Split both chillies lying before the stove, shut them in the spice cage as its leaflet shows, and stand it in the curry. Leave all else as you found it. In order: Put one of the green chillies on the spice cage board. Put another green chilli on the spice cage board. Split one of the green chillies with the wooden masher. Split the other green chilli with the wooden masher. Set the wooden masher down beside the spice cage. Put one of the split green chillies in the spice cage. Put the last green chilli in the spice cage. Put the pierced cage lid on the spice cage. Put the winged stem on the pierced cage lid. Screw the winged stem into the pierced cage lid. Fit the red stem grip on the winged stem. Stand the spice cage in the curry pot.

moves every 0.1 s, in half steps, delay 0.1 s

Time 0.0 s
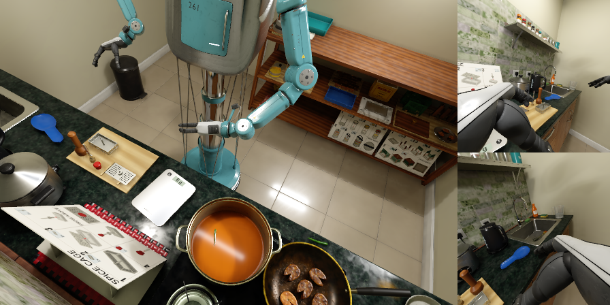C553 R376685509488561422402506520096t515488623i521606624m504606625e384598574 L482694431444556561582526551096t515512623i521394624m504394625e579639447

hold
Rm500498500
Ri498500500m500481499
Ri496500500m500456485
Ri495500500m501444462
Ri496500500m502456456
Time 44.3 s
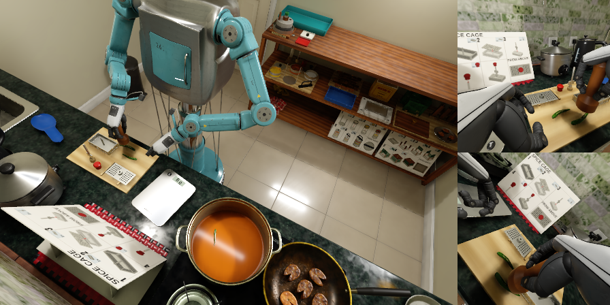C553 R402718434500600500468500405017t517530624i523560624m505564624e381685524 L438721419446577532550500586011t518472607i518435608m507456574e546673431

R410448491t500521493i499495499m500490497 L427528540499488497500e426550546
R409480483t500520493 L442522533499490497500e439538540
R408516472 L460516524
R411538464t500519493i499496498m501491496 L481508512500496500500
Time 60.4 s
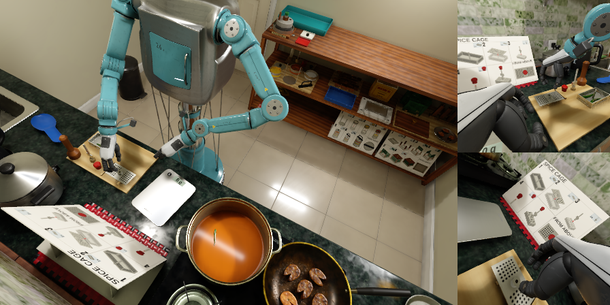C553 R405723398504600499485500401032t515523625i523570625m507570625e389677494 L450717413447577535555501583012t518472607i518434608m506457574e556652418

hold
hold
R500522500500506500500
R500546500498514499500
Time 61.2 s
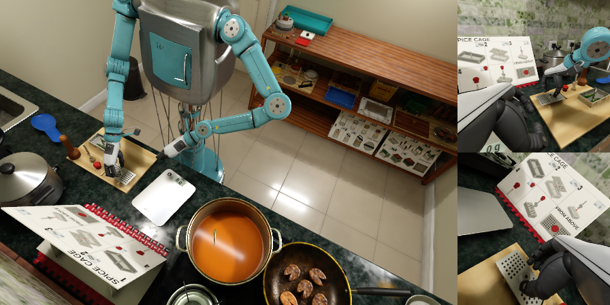C553 R405733398504600498475500403032t515524625i523570625m507570625e394679494 L451716412447577535556500583012t518472607i518434608m506457574e557651418

R500516500t500505500i500496500m500496500
Rt500505500i500496500m500496500
Ri500496500m500496500
Rt500505499i500496500m500496500
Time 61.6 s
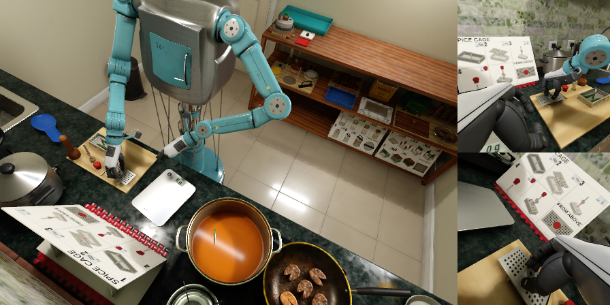C553 R405738398504600498473499404019t515531625i523564625m507565625e395679494 L451716412447577535556500583012t518472607i518434608m506457574e557651418

Rt500501499i500496500m500496500
Ri500496500m500496500
Ri500496500m500501500
Rt500499500i500495500
Rt500502500i500499500m500498500
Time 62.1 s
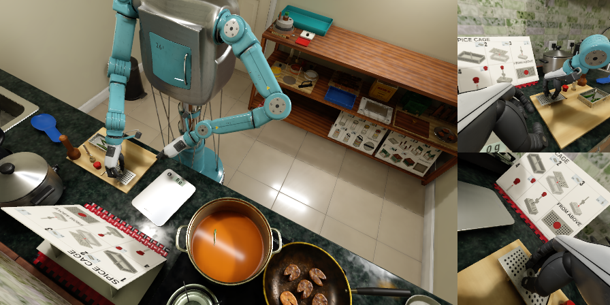C553 R405738398504600498473499404015t515531624i524560625m507561625e395679494 L451716412447577535556500583012t518472607i518434608m506457574e557651418

R500500500t501508498i500498499m499495499
R500498500t501511497i499497498m499494498
R500488500t501508498i499498499m500496499
R498466499t501508498i499497499m500496498
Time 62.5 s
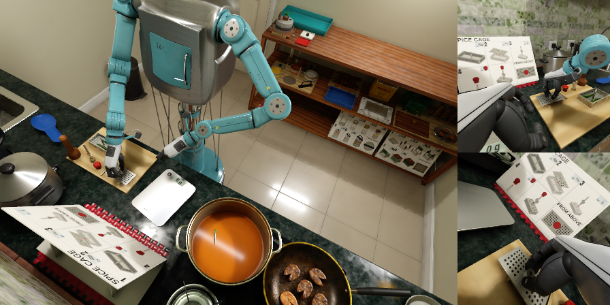C553 R405738398504600498473499404013t515532624i524559625m506561625e395679494 L451716412447577535556500583012t518472607i518434608m506457574e557651418

R492450510t501509498i499496499m500495498e474498512
R475446534t500510497i499495498
R456454559501498503500t500511497i499494498m500494498
R446462576t500512496i499493498m500493497
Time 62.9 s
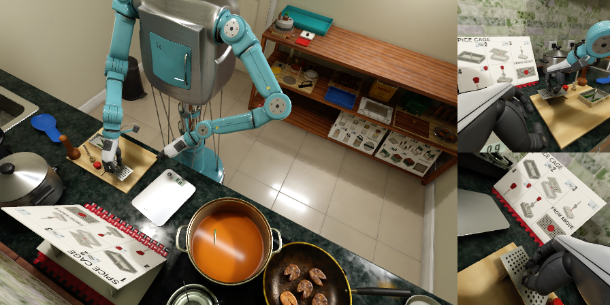C553 R403730400504600498473499404012t516533624i523559625m506561625e390680497 L451716412447577535556500583012t518472607i518434608m506457574e557651418

R441466583501496503500t501513496
R438468584
R438468584503498503500
R438470584503498503500
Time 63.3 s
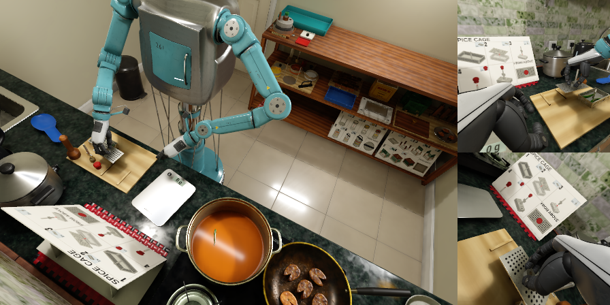C553 R390721418502600498475499403011t515533624i524558625m507560625e378681513 L451716412447577536556500583012t518472607i518434608m506457574e557651418

R443472577
R454476564502498501500
R470482544
R484492520502498501500
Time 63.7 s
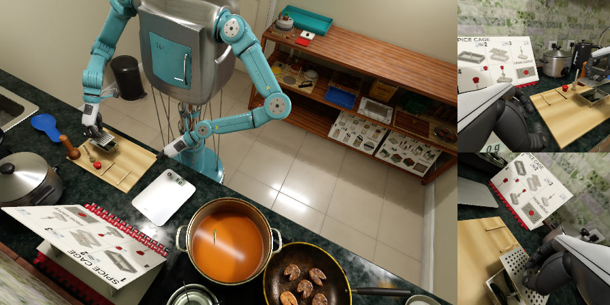C553 R380716432501600499476499403011t515533624i524558625m507560625e369678528 L451716412447577536556500583012t518472607i518434608m506457574e557651418

hold
hold
hold
R501518503499498502500
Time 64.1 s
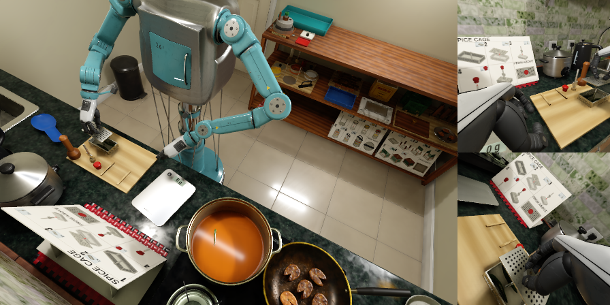C553 R377715436500600500477500403011t515533624i524558625m507560625e367676531 L451716412447577535556500583012t518472607i518434608m506457574e557651418

R501536504497496501500
R502542505497494501500
R501534503497496501500
R502526501497498501500
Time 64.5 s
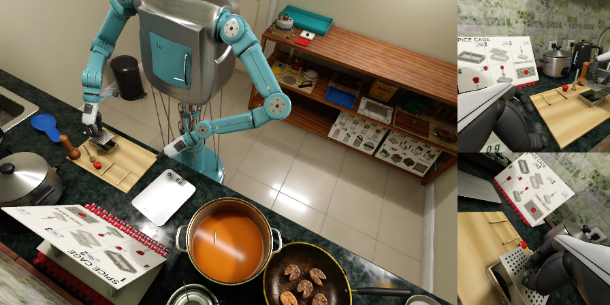C553 R377721437499600499480499402011t515533624i524558625m507560625e368677533 L451716412447577535556500583012t518472607i518434608m506457574e557651418

R500516500
R500512500
R500510500
R502508501
